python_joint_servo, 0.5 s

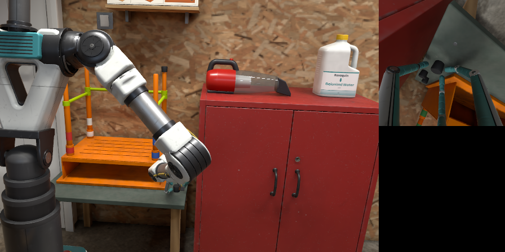R joints -15 46 -18 106 -1 -29 -44, 509 -377 475, 68 5 -73, -8 100 0, 39, tips 0 -47 199, 13 8 200, -13 8 200. Torso joints 206. Base. Camera -821 -520 1154, 96 6 -28, 7 -100 3
arm.servo_j([-0.254, 0.797, -0.317, 1.848, -0.018, -0.502, -0.774])
arm.gripper.move(0.039)
arm.move_thumb(0.000, -0.047, 0.199)
arm.move_index(0.013, 0.008, 0.200)
arm.move_middle(-0.013, 0.008, 0.200)
torso.move(0.206)
base.move(0.000, 0.000, 0.000)

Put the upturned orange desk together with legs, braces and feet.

arm.servo_j([-0.245, 0.792, -0.323, 1.834, -0.019, -0.496, -0.777])
arm.gripper.move(0.014)
arm.move_thumb(0.000, -0.035, 0.200)
arm.move_index(0.000, 0.000, 0.196)
arm.move_middle(-0.001, 0.001, 0.197)
